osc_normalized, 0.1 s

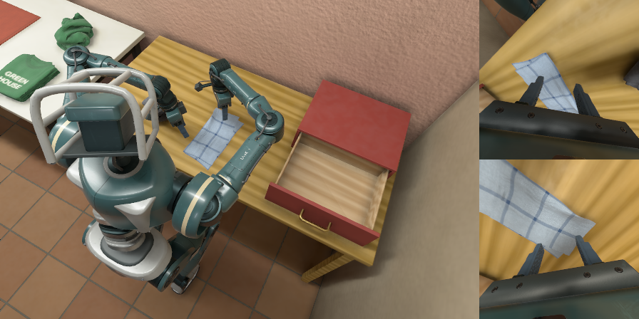R 492 -36 875, -5 -8 -100, 70 70 -10, 63. L 339 52 874, 3 -34 -94, 68 70 -23, 59. Base. Camera -179 -403 1801, 47 19 -86, 46 -89 6

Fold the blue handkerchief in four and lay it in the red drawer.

[-0.068, -0.097, 0.003, 0.034, -0.017, -0.189, -0.28, 0.063, -0.032, -0.001, -0.015, -0.058, -0.149, -0.22, 0.000, 0.000, 0.000]
